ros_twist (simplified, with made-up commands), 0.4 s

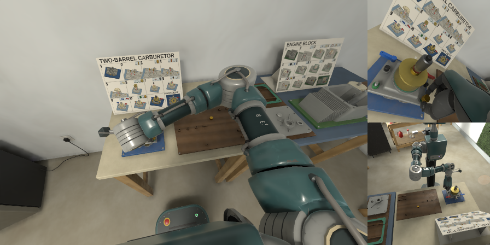R 431 71 76, 3 -4 -100, 97 -25 4, 9, tips 16 29 125, 15 61 126, 7 45 70, -10 41 63, -22 40 56. Base. Head -10 52. Camera 128 -15 542, 60 -11 -79, -17 -98 0

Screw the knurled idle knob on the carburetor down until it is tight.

twist: {linear: {x: 0.000, y: 0.000, z: 0.000}, angular: {x: 0.00, y: 0.00, z: 0.00}}
gripper: {position: 0.005}
thumb: {thumb_x: -0.037, thumb_y: 0.013, thumb_z: -0.001}
index: {index_x: 0.035, index_y: -0.012, index_z: -0.001}
middle: {middle_x: 0.000, middle_y: 0.000, middle_z: 0.000}
ring: {ring_x: 0.000, ring_y: 0.000, ring_z: 0.000}
little: {little_x: 0.000, little_y: 0.000, little_z: 0.000}
cmd_vel: {linear: {x: 0.000, y: 0.000}, angular: {z: 0.000}}
head: {pan: 0.00, tilt: 0.00}
